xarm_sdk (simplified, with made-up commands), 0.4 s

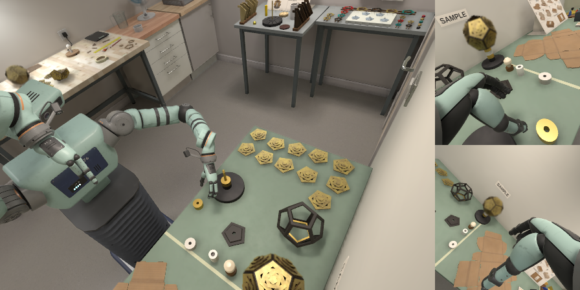R 405 -18 500, 0 0 -100, 100 0 0, 61, tips 13 -11 103, 13 89 104, 5 37 62. L 492 249 118, -17 -43 -89, -93 36 0, 56, tips 12 -5 105, 17 -73 105, 3 -74 105. Base. Camera 942 -58 927, -50 47 -73, 79 59 -16
right.set_servo_cartesian([404.5, -17.5, 499.7, -180.0, 0.0, 90.1])
right.set_gripper_position(640)
right.move_thumb(12.7, -10.6, 103.2)
right.move_index(13.1, 88.8, 103.9)
right.move_middle(4.7, 36.6, 62.4)
left.set_servo_cartesian([491.5, 248.8, 117.6, 180.0, -27.3, -111.1])
left.set_gripper_position(591)
left.move_thumb(12.3, -4.8, 104.7)
left.move_index(17.4, -73.4, 105.5)
left.move_middle(3.1, -73.5, 105.2)
base.move(0.0, 0.0, 0.0)

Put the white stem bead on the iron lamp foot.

right.set_servo_cartesian([405.0, -17.6, 499.6, -180.0, 0.0, 90.1])
right.set_gripper_position(641)
right.move_thumb(12.6, -10.3, 103.3)
right.move_index(13.8, 89.0, 104.3)
right.move_middle(4.7, 36.6, 62.3)
left.set_servo_cartesian([521.6, 143.1, 100.7, 179.5, -26.4, -104.3])
left.set_gripper_position(592)
left.move_thumb(12.4, -4.7, 104.7)
left.move_index(17.4, -73.6, 105.5)
left.move_middle(3.1, -73.7, 105.3)
base.move(0.0, 0.2, 0.0)
